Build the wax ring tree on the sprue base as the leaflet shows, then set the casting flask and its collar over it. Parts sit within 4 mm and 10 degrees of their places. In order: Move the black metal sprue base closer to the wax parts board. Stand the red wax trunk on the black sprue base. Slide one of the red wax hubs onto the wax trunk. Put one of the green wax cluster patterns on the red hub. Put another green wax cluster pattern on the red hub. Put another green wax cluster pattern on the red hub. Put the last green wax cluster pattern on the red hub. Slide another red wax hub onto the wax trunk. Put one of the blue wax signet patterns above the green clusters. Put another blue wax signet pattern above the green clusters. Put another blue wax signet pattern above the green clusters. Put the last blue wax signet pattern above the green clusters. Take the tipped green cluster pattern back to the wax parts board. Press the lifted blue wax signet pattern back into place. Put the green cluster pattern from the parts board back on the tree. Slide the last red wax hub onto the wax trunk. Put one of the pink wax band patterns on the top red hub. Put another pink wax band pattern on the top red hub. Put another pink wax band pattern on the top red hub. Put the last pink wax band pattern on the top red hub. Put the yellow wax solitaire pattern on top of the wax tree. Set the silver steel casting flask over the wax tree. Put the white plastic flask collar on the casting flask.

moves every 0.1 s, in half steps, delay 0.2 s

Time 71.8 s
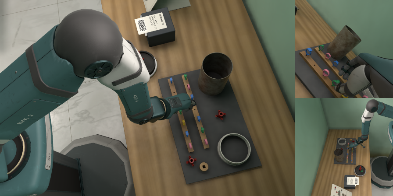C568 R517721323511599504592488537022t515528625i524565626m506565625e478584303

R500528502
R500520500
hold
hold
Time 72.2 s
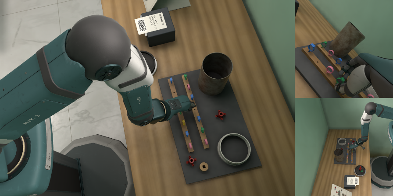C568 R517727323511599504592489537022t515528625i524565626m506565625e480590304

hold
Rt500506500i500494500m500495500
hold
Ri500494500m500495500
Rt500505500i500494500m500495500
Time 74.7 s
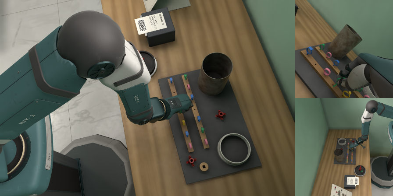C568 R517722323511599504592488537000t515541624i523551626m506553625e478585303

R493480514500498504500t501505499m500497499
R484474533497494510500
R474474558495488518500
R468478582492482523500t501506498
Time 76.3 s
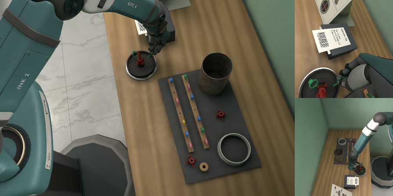C568 R492717381462586466563550560000t515542624i524550625m506553625e459590334

hold
R498500500500500500500
hold
hold
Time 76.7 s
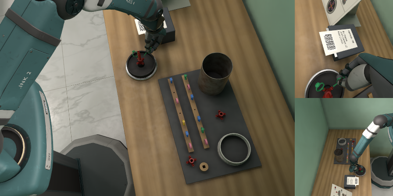C568 R490718382462585464561552560000t515542624i524551626m506553625e458592336

R498504494502506500500
R499508488502510500500
R499508490500508500500
R500506496
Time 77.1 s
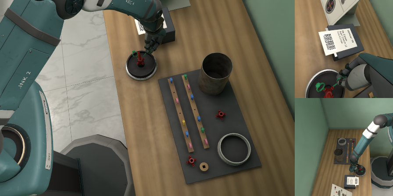C568 R489719381461586467563552558000t515542624i524551626m506553625e458591335

R500506498
R500504498
R500502498
R498502498
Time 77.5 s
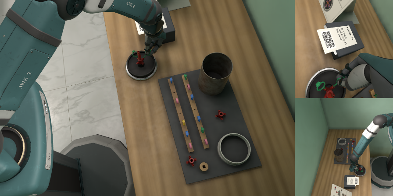C568 R489720381460586467564552557000t515542624i524551626m506553625e459592335

R498502498
R496502498
hold
hold
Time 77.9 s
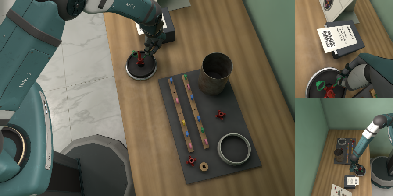C568 R489721380460586467564552557000t515542624i524551626m506553625e459592335

hold
hold
R498502500500498500500t500506498m500496498
R496502500500496500500
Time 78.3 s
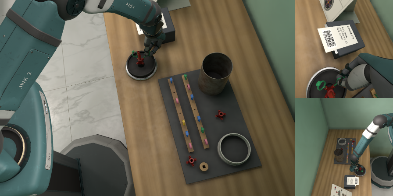C568 R489721380460586467564552557000t515542624i524551626m506553625e459592335

R494504500500494500500t501507498
R494504498
R496504498500498500500
hold
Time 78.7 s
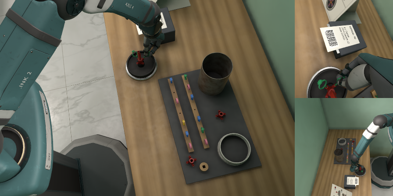C568 R488721380461586466562552559000t514542624i524551626m507553625e458592336

hold
hold
hold
Rt501498500i500503501m499503500
Rt502498500
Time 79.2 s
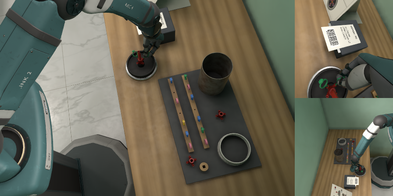C568 R487722380461586466562552559000t514542624i524551626m507553625e458592336

hold
Rt503498499i501501500m499501500
Rt502498499m499499500
Rt502497500i500499500
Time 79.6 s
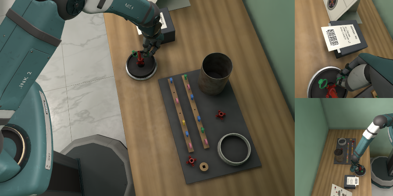C568 R488722380461586466562552559000t516541624i524554626m505556625e458592336

Rt498494501i499501500m499499500
Rt497493501i500503500
Rt496493501i499503501
Rt497493501i500503501
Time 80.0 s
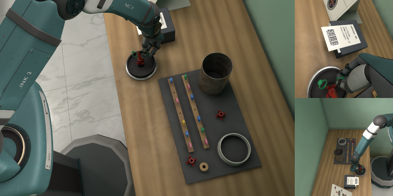C568 R487722380461586466562552559003t516536624i523552626m504555625e458592336

Rt498493501
Rt499495500i499503501
hold
Rt502503499i500505499m502508500
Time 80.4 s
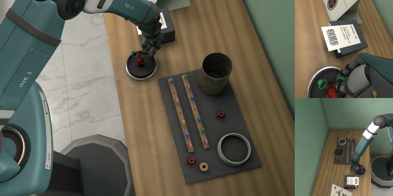C568 R487722380461586466562552559011t513529625i523555627m504555625e458592336

R502496502t502501500i502510498m502511500
R506494504i502510499
R510490507i501507499m501505500
R511486509
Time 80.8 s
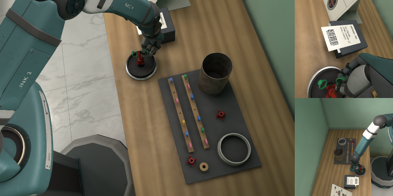C568 R488721380461586466562552559020t515529624i524563626m506564625e458592336

R515478513
R519474513502502498500
R527472510506502494500
R538470505511504491500
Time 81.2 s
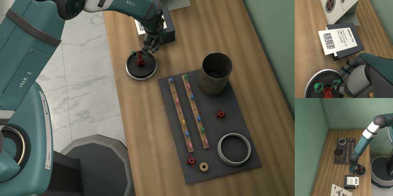C568 R491717383462586466563551559022t515528625i524565625m506565625e458591335

R549472492517506485500
R556478476522508480500
R555494456524508476500
R555508440522510474500
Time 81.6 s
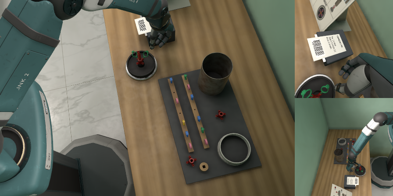C568 R500712383468592476569540561022t515528625i524565625m506566625e460586330

R551518428522512474500
R550526421520514473500
R546522425518514473500
R541516433518512475500
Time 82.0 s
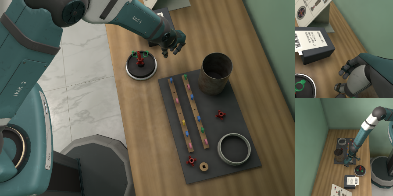C568 R512714371486599494579515560022t515528625i524565625m506566625e465583322

R534512446514510477500
R527512462511508483500
R518516477507506488500
R509518487505502492500
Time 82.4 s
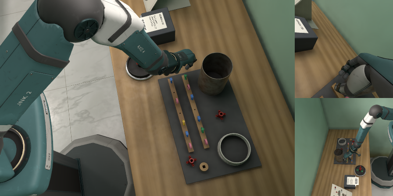C568 R521718359503600507584494553022t515528625i524565625m506566625e471586318

R504512494
R502504496
hold
hold
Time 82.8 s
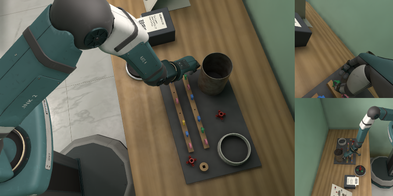C568 R523720357508599509585488551022t515528625i524565625m506566625e473588318

R500512500
R500526500
R500530500498498500500
R502526500
